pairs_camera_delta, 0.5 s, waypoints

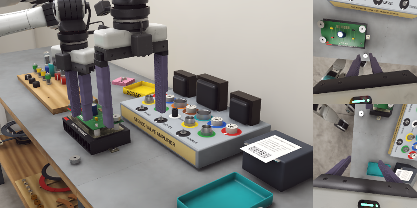R -41 17 704, 3 93 36, 83 -22 52, 108. L -185 23 897, 3 93 36, 75 22 -62, 34. Camera 1288, -3 -93 -36

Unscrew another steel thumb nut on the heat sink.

R: position x=+0 y=+0 z=+0 rotation rx=+0.0 ry=+0.3 rz=+0.1 | L: position x=+62 y=-23 z=+59 rotation rx=+2.1 ry=+55.4 rz=+21.4
